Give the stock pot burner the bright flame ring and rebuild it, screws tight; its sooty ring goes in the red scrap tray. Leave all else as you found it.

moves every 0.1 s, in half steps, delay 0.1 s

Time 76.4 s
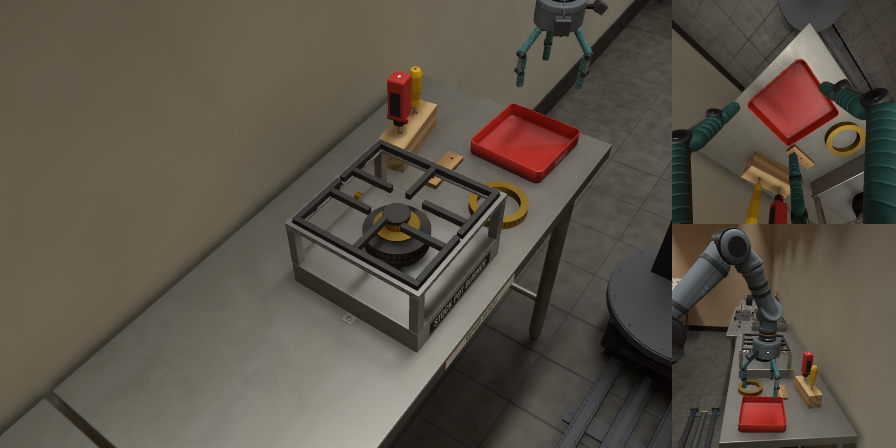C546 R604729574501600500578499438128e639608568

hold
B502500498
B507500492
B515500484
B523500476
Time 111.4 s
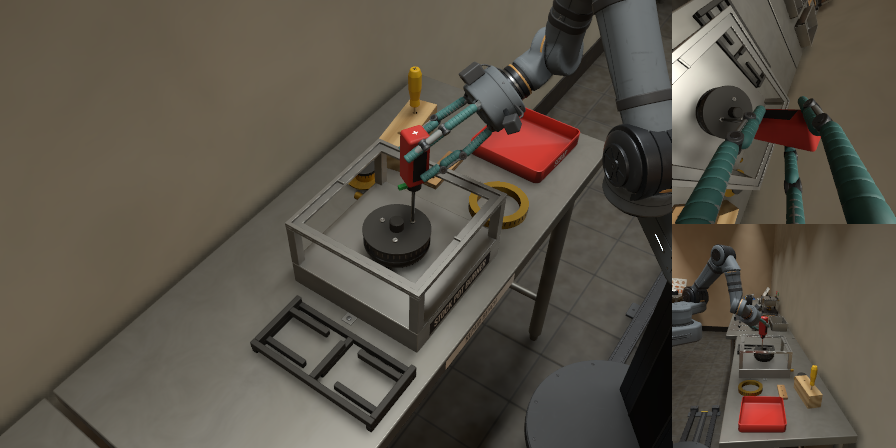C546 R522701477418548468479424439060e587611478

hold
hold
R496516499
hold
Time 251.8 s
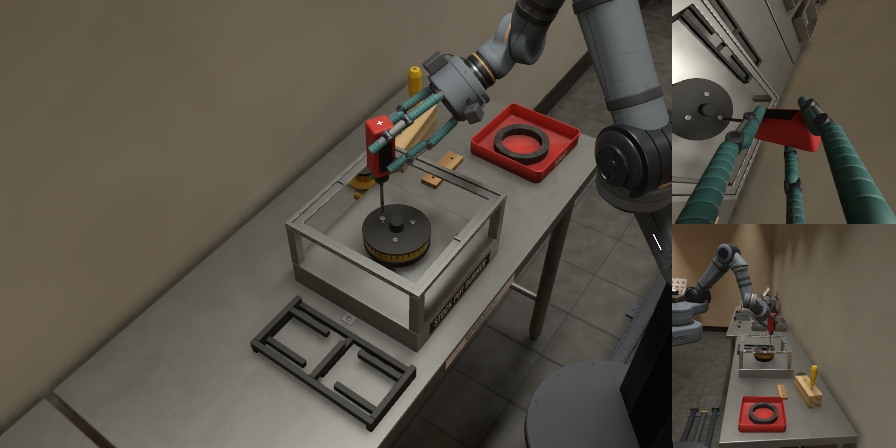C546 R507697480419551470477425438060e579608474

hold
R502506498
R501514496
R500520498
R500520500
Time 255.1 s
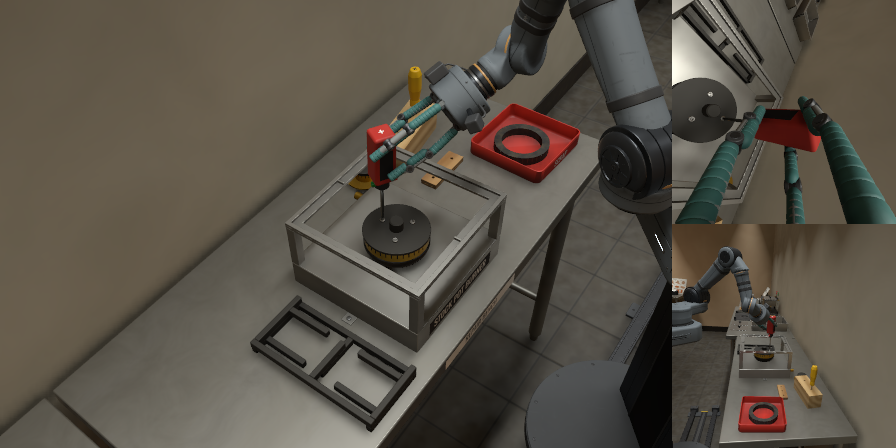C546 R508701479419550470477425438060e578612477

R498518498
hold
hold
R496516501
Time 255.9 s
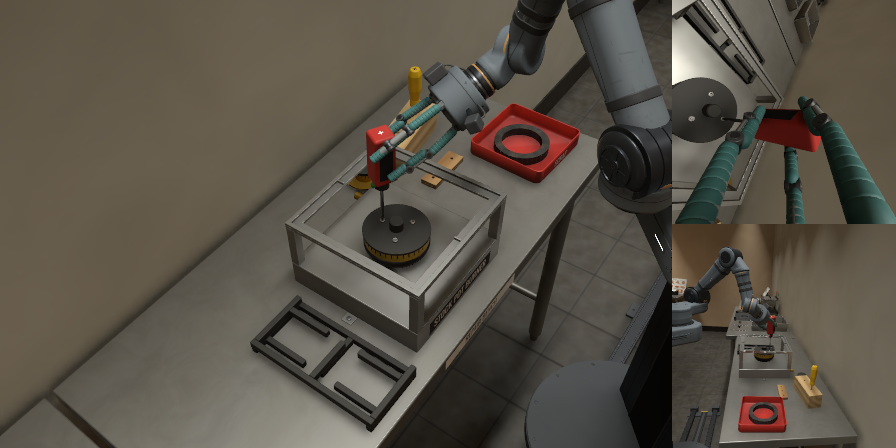C546 R508702479419550469478425437060e577612478

hold
hold
hold
hold
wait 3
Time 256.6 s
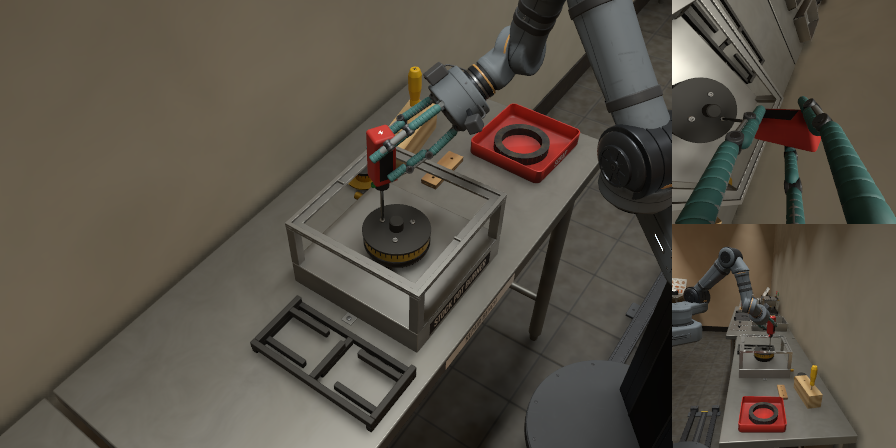C546 R508702479419550469478425438060e577612478

R496510499500496498500
R496504499500492498500
R496494499
R500486500
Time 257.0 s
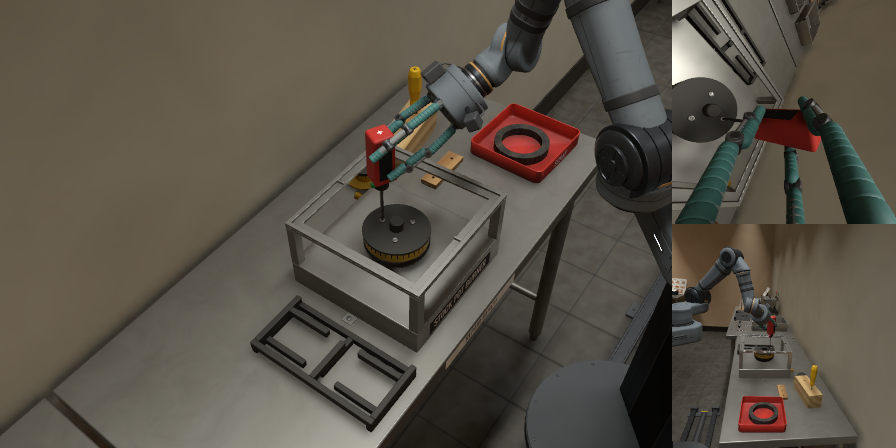C546 R507702479421551466479425437060e577612478

R510478508
R521480522
R536488546500502500500
R549498564500502500500
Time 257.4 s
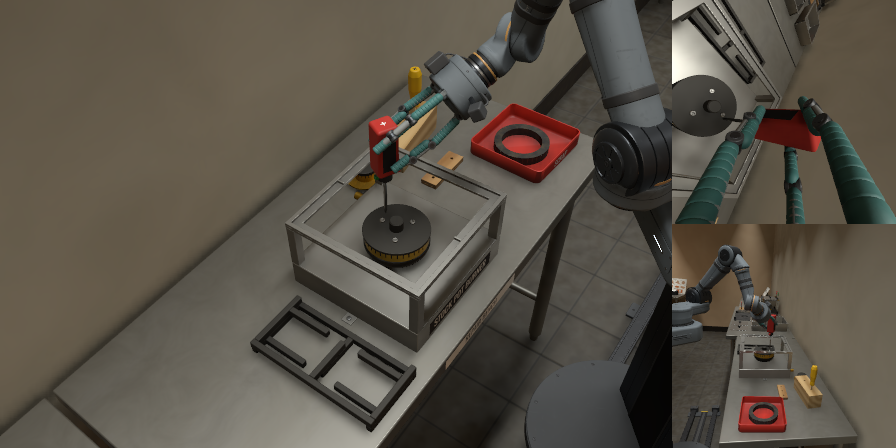C546 R510698482421551466479425437060e579610478

R555504571500502500500
R549510564500502500500
R533536540500504500500
R516562517
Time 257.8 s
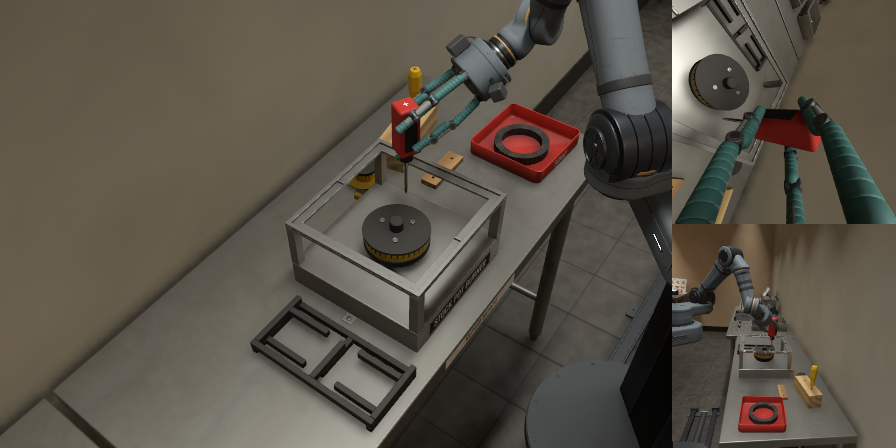C546 R521700496420551468478425437060e585612488

R503568505500504500500
R500558502
R506540501502502500500
R511524502
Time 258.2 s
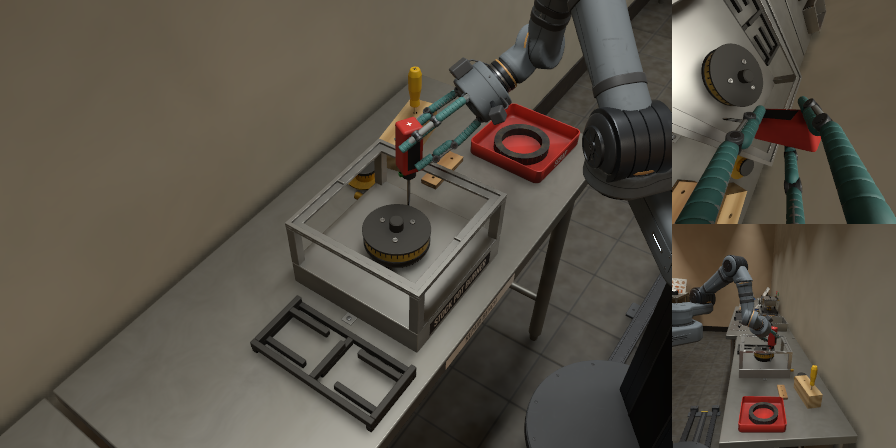C546 R521713497419550469477425438060e585621496

R515512505
R518504507
R518500507
R518500509
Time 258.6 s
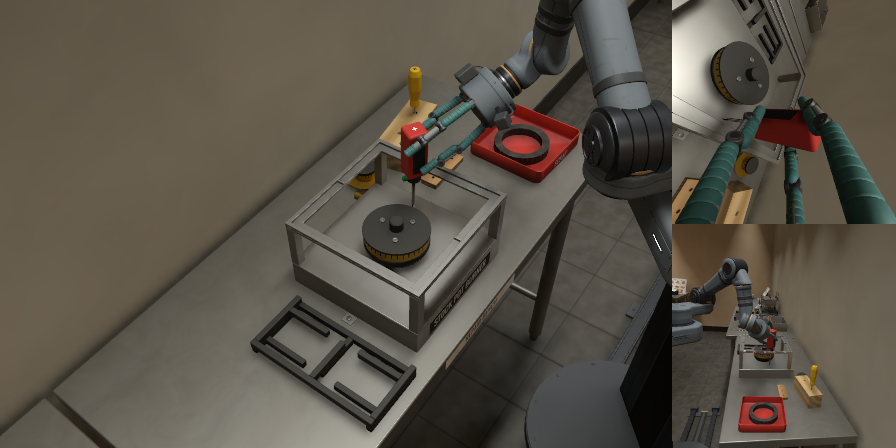C546 R524716498419550470477425438060e586624499

R511498504
R507500503
hold
hold
R498498500
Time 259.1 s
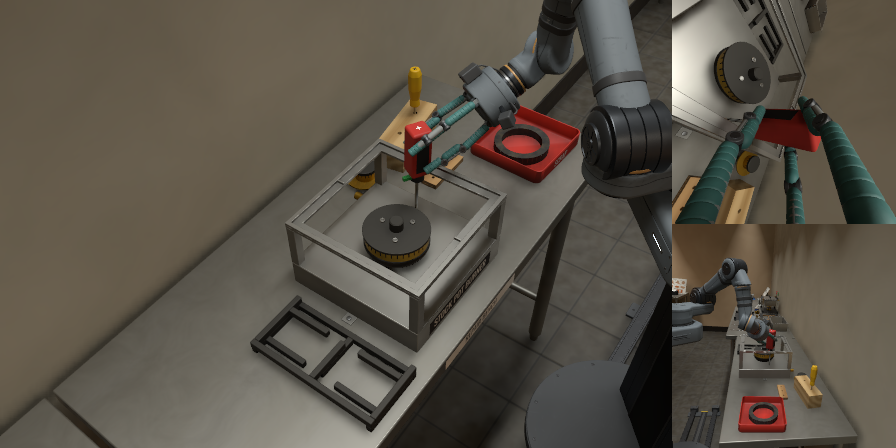C546 R526716499419549469478425438060e588624500

R491492498
R487468496
R489440494
R493418497
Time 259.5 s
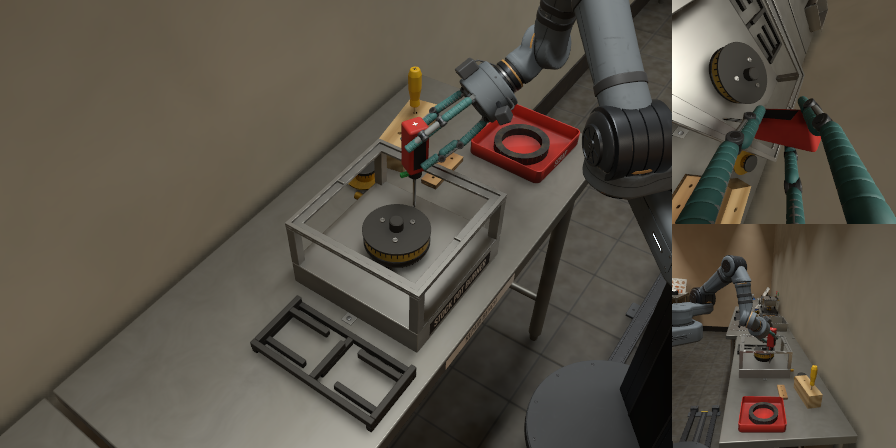C546 R524711498419551470476426438060e587621497

R498404500
R498390513498508502500
R498386529498518502500
R497412556500526502500
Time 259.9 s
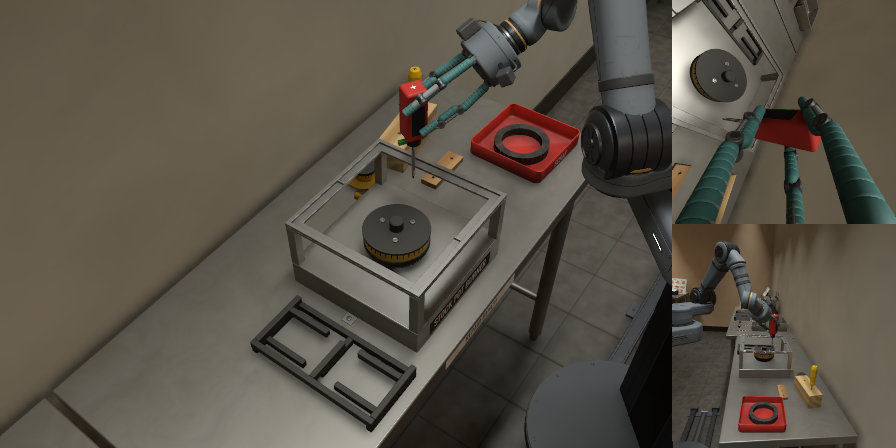C546 R523690500418551474473426439060e588608485

R494450585500534502500
R492498612499546504500
R490534626501556504500
R493556628500560502500
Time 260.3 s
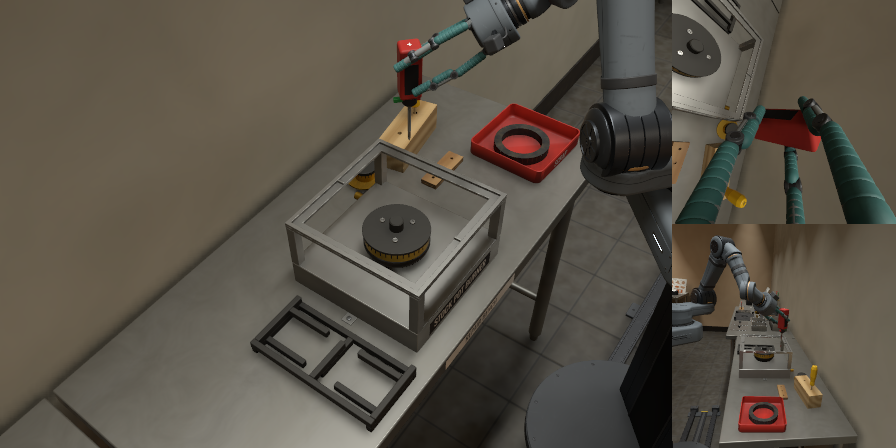C546 R522683520414550497458425449060e590603480

R496566623502562500500
R498570621502558498500
R499570616500552498500
R498568604500538498500
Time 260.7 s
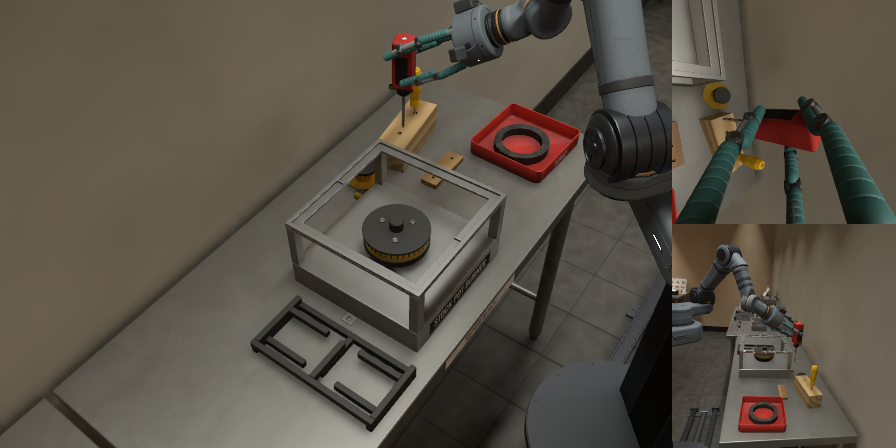C546 R520697546420550533441425471060e586610487

R501564586500524498500
R501550555502512500500
R501534524502506500500
R501520504
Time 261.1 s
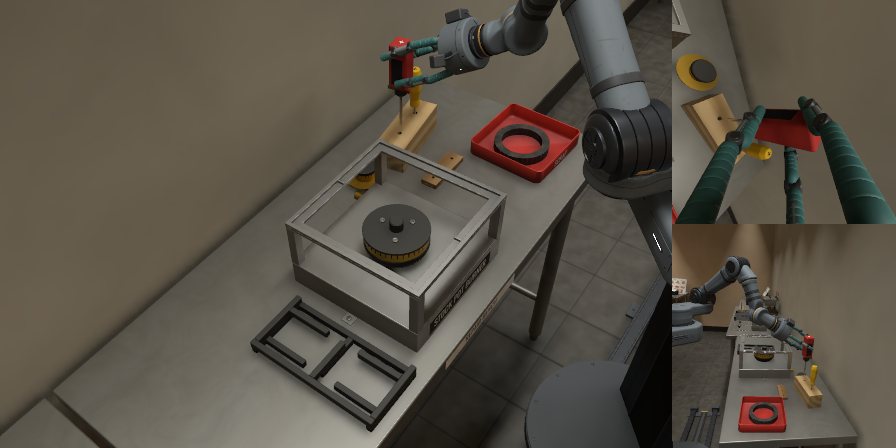C546 R520709562426550545437425480060e582622496

R502510498
hold
R502502502
hold
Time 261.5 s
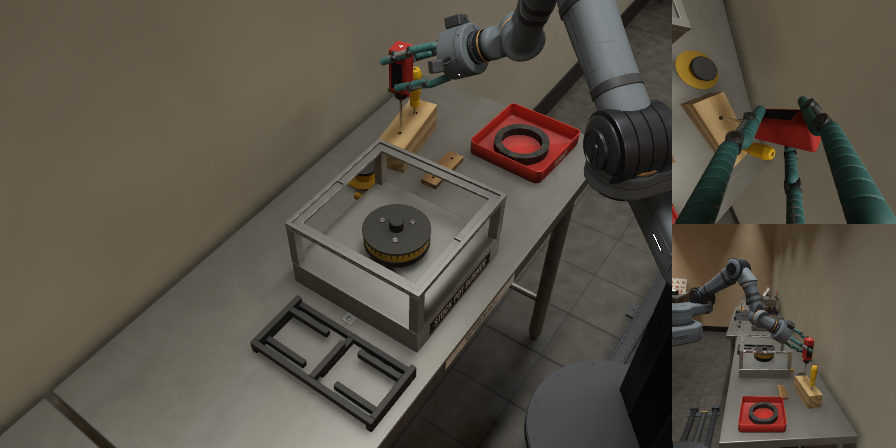C546 R520711562427550546436425481060e581624497

hold
R500498498
hold
hold
hold
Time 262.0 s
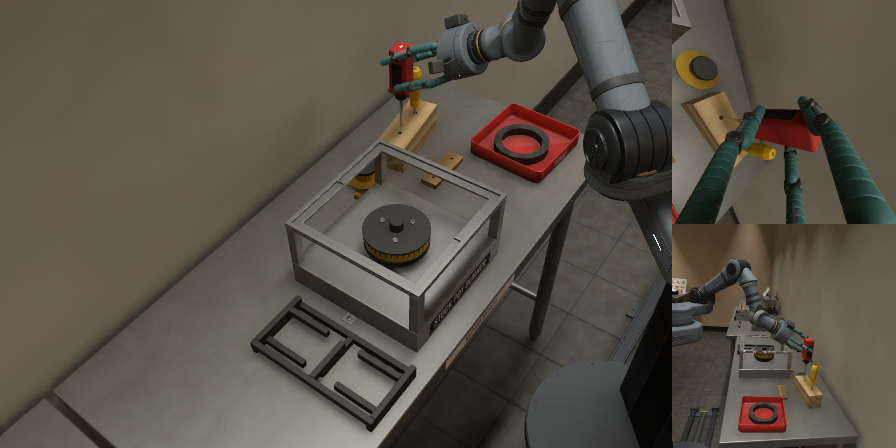C546 R520711562427551546436425481060e581624497

R498506500
R496514501
R496520501
R500524500
R502534500
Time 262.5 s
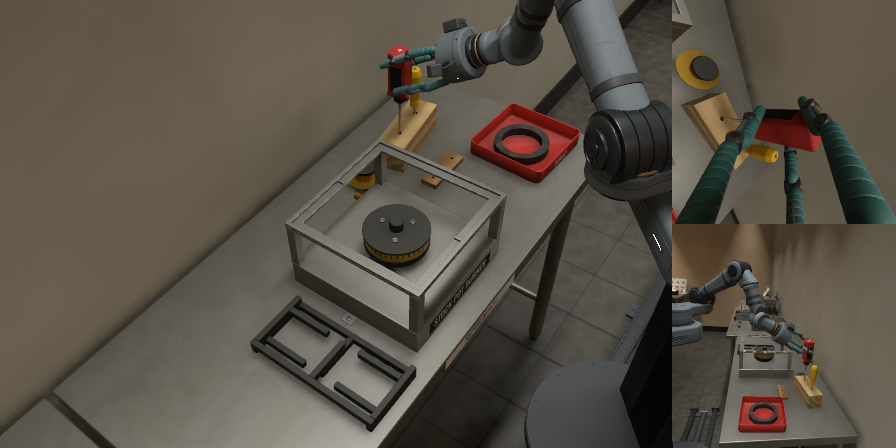C546 R519714562427551545436425481060e580626498

R502546500
R502552500500498500500
R500550498
R502538498
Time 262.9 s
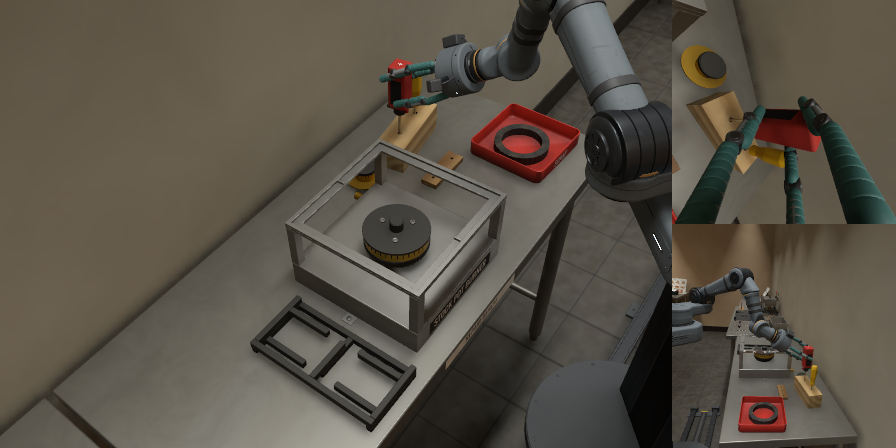C546 R519724562426550545437425480060e580634502

R502526498
R502512498
hold
hold
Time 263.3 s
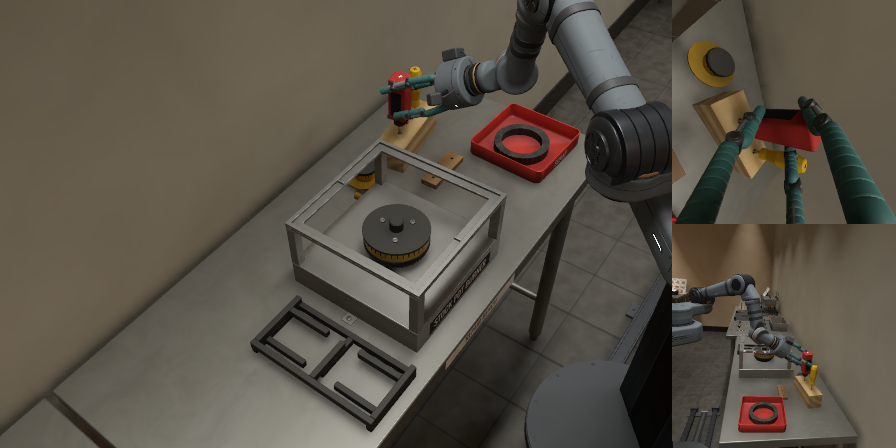C546 R519730562426550545437425479060e579640504

hold
hold
R502500500498500500520
hold
hold
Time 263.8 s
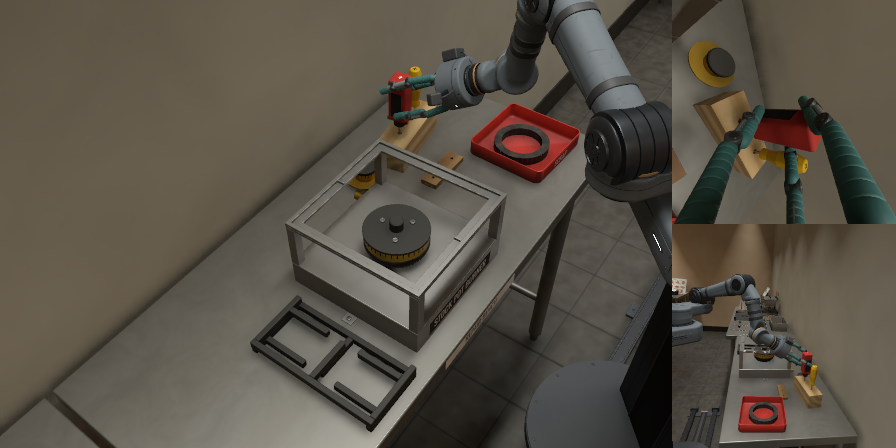C546 R519730562426550545437425480065e579640504

R500502498500500498500
hold
hold
R507488496
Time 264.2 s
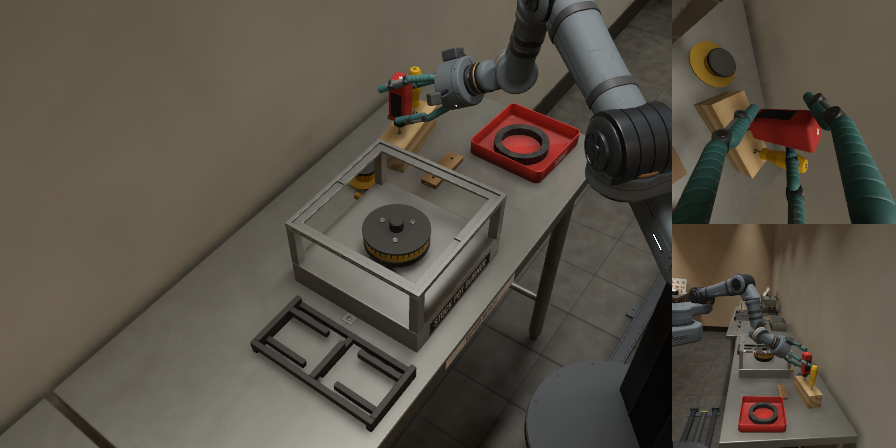C546 R519730562426551545437425480080e579639504

R522470487
R540446478
R557426466
R570410462499498496528
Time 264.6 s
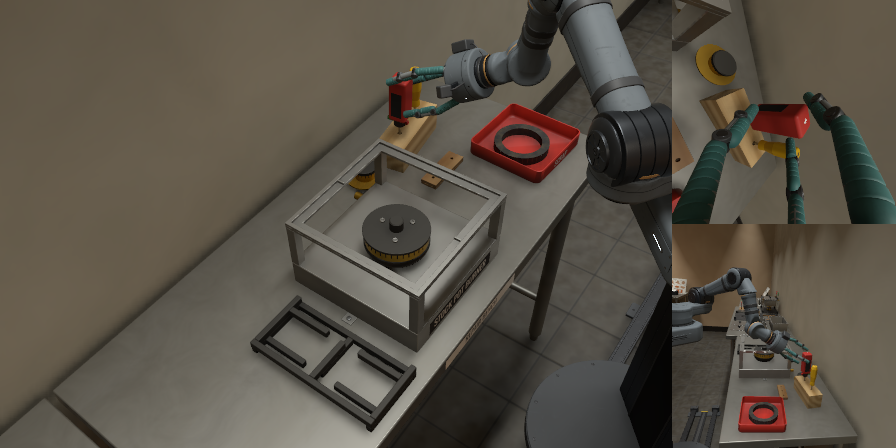C546 R525722559426551545436425480080e583633501

R575404457496496491500
R577400454493494485500
R578400454492490481500
R575404455491490477500
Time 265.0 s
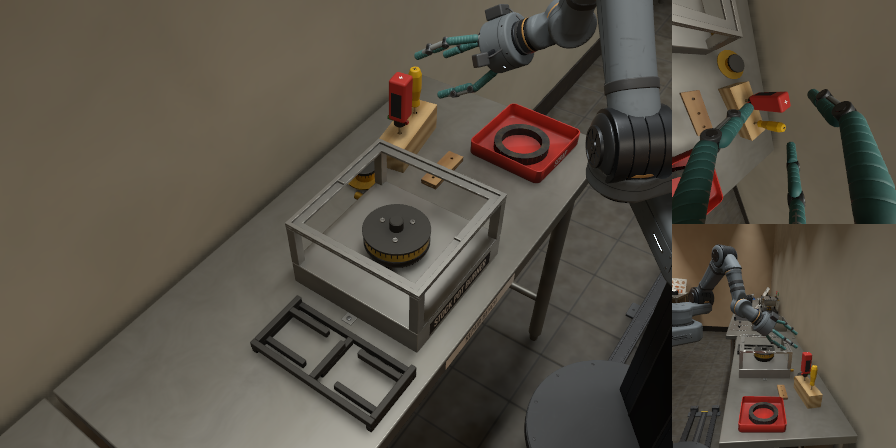C546 R541701549429557542431430480099e593612488

R565410457491490477500
R535432462492492479500
R499464474493494483500
R455502487492492481500
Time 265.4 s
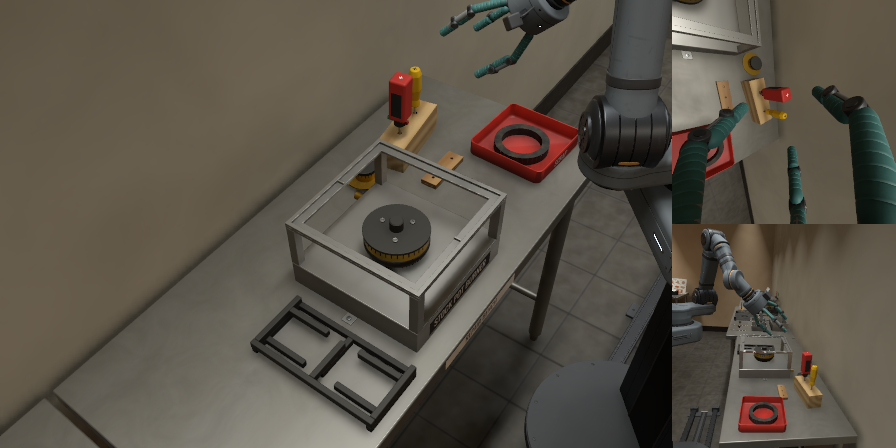C546 R552684540437569535423440480108e595596470

R416538500491490477500
R394560511491490473500
R385568515488488470500
R385572515489488467500
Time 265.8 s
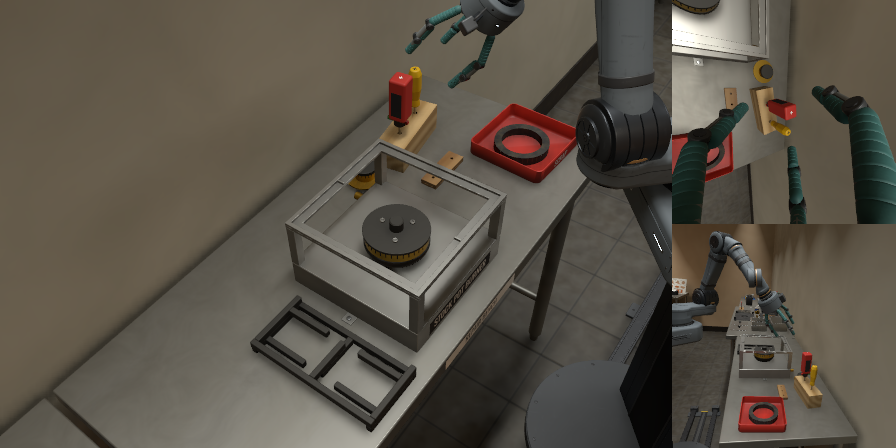C546 R534693540449582525414453478108e587598473

R387576516489488467500
R395584515490488469500
R407596512490490471500
R422612509491490473500
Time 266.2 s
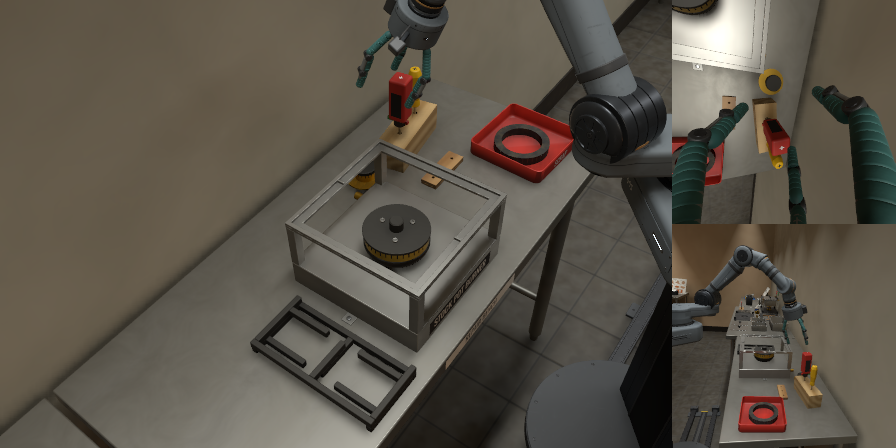C546 R511710544469594513407474473108e567609490

R440624508491490473500
R460630506493490475500
R480636502494490479500
R494634499495492483500
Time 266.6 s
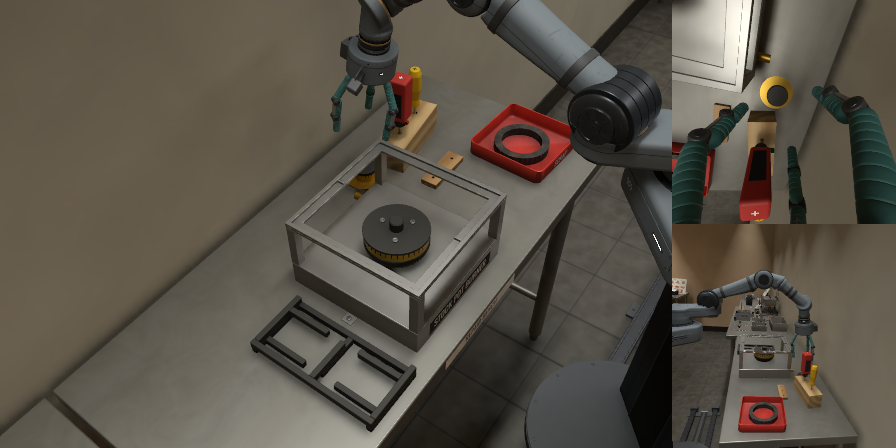C546 R500736545489599504406491467108e547633504

R500624500495494487500
R500598502496496491500
R502564502497498495500
R502536502
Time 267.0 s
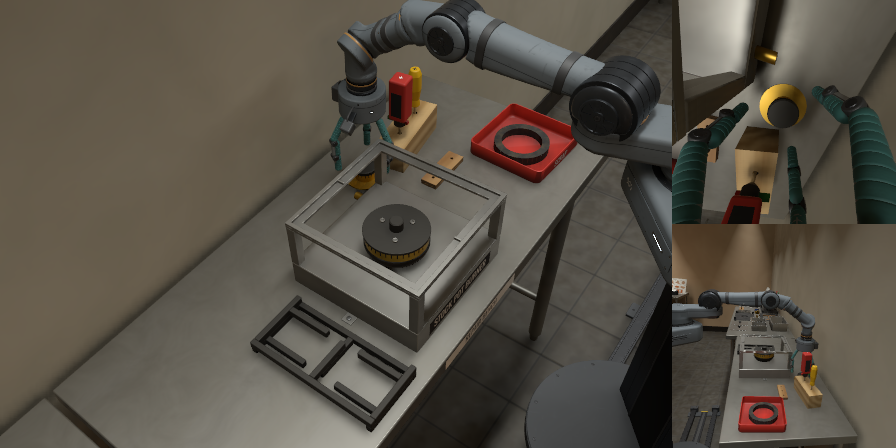C546 R500760545500600500407500464108e540657510

R500518500
R498508500
hold
hold
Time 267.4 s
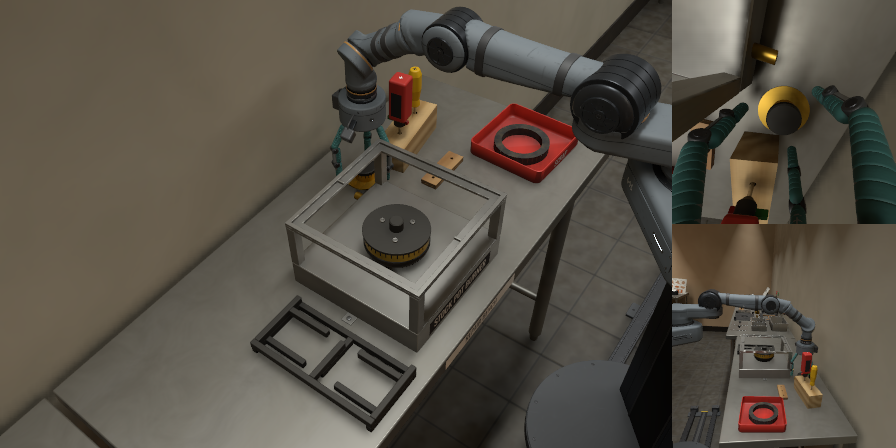C546 R500763545500600500407500463108e540663511

hold
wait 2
R502516502
R502532502500498498500
R502538502
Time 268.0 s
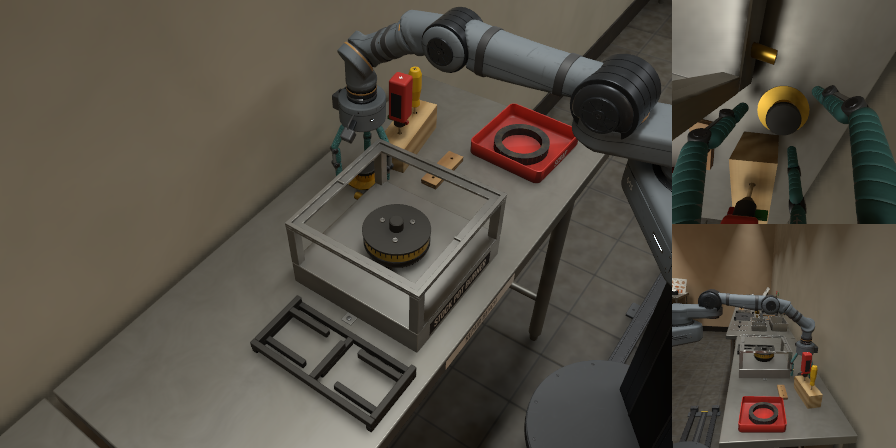C546 R500764545500600500407500463108e540664511

R500534502500500500500
R500520500
R500508498
hold
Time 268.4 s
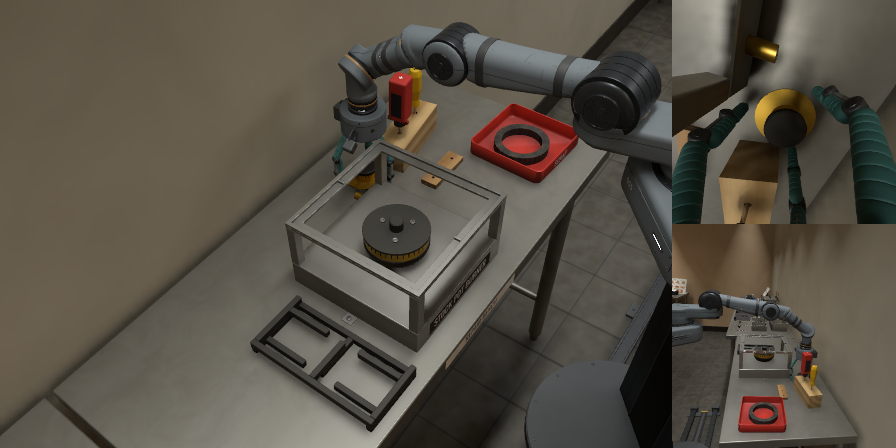C546 R500771545500600500407500463108e541671512

R500500500500500500467
hold
R500500500
hold
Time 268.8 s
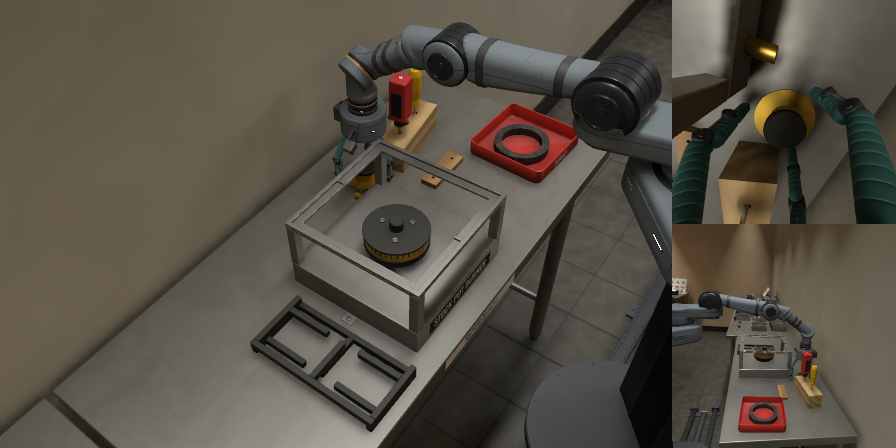C546 R500771545500600500407500463101e541671512

hold
hold
hold
hold
